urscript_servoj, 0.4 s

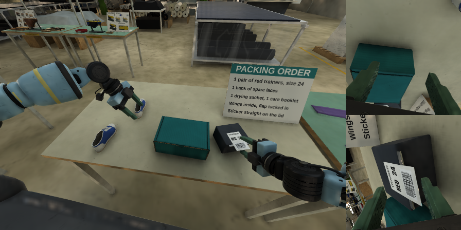R joints 111 62 -119 130 5 -47 -1, 504 -220 92, 77 28 -57, -54 -20 -82, 52. L joints 108 55 -86 91 106 -68 -60, 562 249 160, 12 -47 -88, 99 -1 13, 69. Torso joints 431. Base. Camera 181 15 544, 70 13 -71, 18 -98 0
servoj([1.9376, 1.0905, -2.0787, 2.2628, 0.0830, -0.8143, -0.0141]) # right
rq_move(134) # right
servoj([1.8912, 0.9522, -1.5029, 1.5927, 1.8532, -1.1792, -1.0410]) # left
rq_move(94) # left
set_torso([0.431])
set_base([0.000, 0.000, 0.0000])

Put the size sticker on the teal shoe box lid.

servoj([1.9379, 1.0874, -2.0786, 2.2597, 0.0854, -0.8142, -0.0143]) # right
rq_move(236) # right
servoj([1.8894, 0.9501, -1.5027, 1.5862, 1.8552, -1.1797, -1.0456]) # left
set_base([0.000, 0.000, -0.0001])
